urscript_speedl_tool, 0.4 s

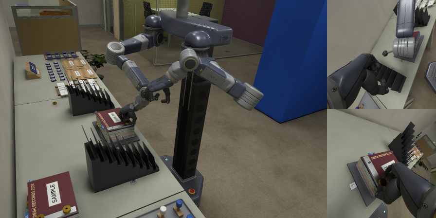R -144 699 1047, 0 100 1, -87 -1 49, 9, tips 19 30 106, 18 63 108, 7 45 63, -10 42 56, -22 42 51. L 1 479 888, 0 100 0, 99 0 -12, 23, tips 17 -20 106, 17 -73 108, 6 -43 74, -10 -40 66, -21 -39 60. Base. Camera 795, 3 49 87, 100 -6 0

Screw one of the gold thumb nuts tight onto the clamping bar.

speedl(in_tool([0.000, 0.000, 0.002, 0.01, 0.01, -0.31]), a=5) # right
rq_move(255) # right
set_thumb([0.000, -0.008, 0.002]) # right
set_index([-0.003, 0.011, 0.006]) # right
set_middle([0.000, 0.000, 0.000]) # right
set_ring([0.001, 0.004, -0.001]) # right
set_little([0.000, 0.000, 0.000]) # right
speedl(in_tool([0.000, 0.000, 0.000, 0.00, 0.00, 0.00]), a=5) # left
rq_move(194) # left
set_thumb([0.000, 0.000, 0.000]) # left
set_index([0.000, 0.000, 0.000]) # left
set_middle([0.000, 0.000, 0.000]) # left
set_ring([0.000, 0.000, 0.000]) # left
set_little([0.000, 0.000, 0.000]) # left
set_base([0.000, 0.000, 0.000])
